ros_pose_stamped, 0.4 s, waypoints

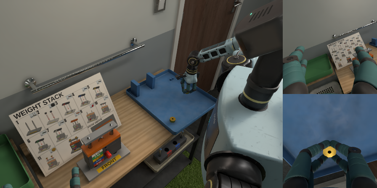R 238 -548 66, 0 0 -100, 60 -80 1, 0, tips 20 -6 129, 19 7 131, -19 11 130, -19 -12 131. L 444 320 417, 77 -63 -7, -62 -72 -32, 112, tips 19 66 131, 19 -66 131, -19 -66 131, -19 66 131. Base. Camera 190 451 871, 24 -71 -66, -94 -34 3
right_pose: {position: {x: 0.2382, y: -0.5477, z: 0.0659}, orientation: {x: 0.949, y: 0.315, z: 0.002, w: 0.002}}
right_gripper: {position: 0.0000}
right_thumb: {thumb_x: 0.0196, thumb_y: -0.0064, thumb_z: 0.1294}
right_index: {index_x: 0.0186, index_y: 0.0073, index_z: 0.1305}
right_middle: {middle_x: -0.0186, middle_y: 0.0107, middle_z: 0.1303}
right_ring: {ring_x: -0.0186, ring_y: -0.0120, ring_z: 0.1307}
left_pose: {position: {x: 0.4436, y: 0.3204, z: 0.4169}, orientation: {x: 0.641, y: -0.354, z: 0.670, w: 0.122}}
left_gripper: {position: 0.1117}
left_thumb: {thumb_x: 0.0185, thumb_y: 0.0661, thumb_z: 0.1310}
left_index: {index_x: 0.0186, index_y: -0.0661, index_z: 0.1310}
left_middle: {middle_x: -0.0186, middle_y: -0.0661, middle_z: 0.1310}
left_ring: {ring_x: -0.0186, ring_y: 0.0662, ring_z: 0.1310}
base: {forward: 0.0000, left: 0.0000, turn_left: 0.000}

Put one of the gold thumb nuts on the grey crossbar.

right_pose: {position: {x: 0.2378, y: -0.5474, z: 0.0887}, orientation: {x: 0.948, y: 0.319, z: 0.001, w: 0.001}}
right_thumb: {thumb_x: 0.0186, thumb_y: 0.0027, thumb_z: 0.1252}
right_index: {index_x: 0.0186, index_y: -0.0109, index_z: 0.1214}
right_middle: {middle_x: -0.0186, middle_y: -0.0063, middle_z: 0.1223}
right_ring: {ring_x: -0.0186, ring_y: 0.0072, ring_z: 0.1215}
left_pose: {position: {x: 0.4434, y: 0.3207, z: 0.4167}, orientation: {x: 0.641, y: -0.355, z: 0.669, w: 0.124}}
base: {forward: 0.0005, left: -0.0007, turn_left: 0.001}
